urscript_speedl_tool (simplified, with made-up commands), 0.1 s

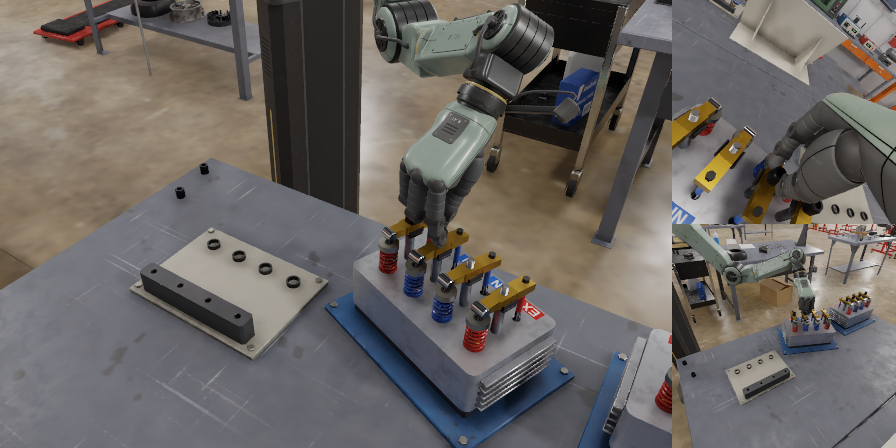R 137 504 646, -3 100 -2, -77 -4 -63, 0, tips 9 45 150, 31 67 150, 9 54 84, -13 51 74. Base. Camera 703, 0 61 79, 100 1 0

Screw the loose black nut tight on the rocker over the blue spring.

speedl(in_tool([0.000, 0.000, 0.000, 0.00, 0.00, 0.00]), a=5)
rq_move(255)
set_thumb([0.000, 0.000, 0.000])
set_index([-0.026, 0.002, -0.005])
set_middle([0.000, 0.000, 0.000])
set_ring([0.000, 0.000, 0.000])
set_base([0.000, 0.000, 0.00])
